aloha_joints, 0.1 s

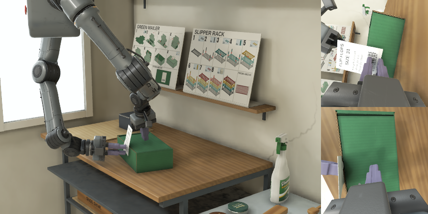R joints 37 20 -86 89 -38 -38 20, 347 57 115, 14 39 -91, 94 22 24, 0. L joints -18 -3 -50 42 61 43 -54, 253 54 64, 98 -15 -9, -9 1 -100, 15. Torso joints 681. Base. Camera -10 -1869 695, 21 95 -23, 98 -22 0
[-0.309, -0.056, -0.876, 0.740, 1.072, 0.757, -0.947, 0.16, 0.651, 0.356, -1.500, 1.548, -0.657, -0.659, 0.345, 0.00, 0.681, 0.000, 0.000, 0.000]

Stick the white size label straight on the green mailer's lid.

[-0.310, -0.055, -0.878, 0.741, 1.072, 0.755, -0.948, 0.16, 0.687, 0.343, -1.476, 1.472, -0.687, -0.591, 0.329, 0.00, 0.681, 0.000, 0.000, 0.000]
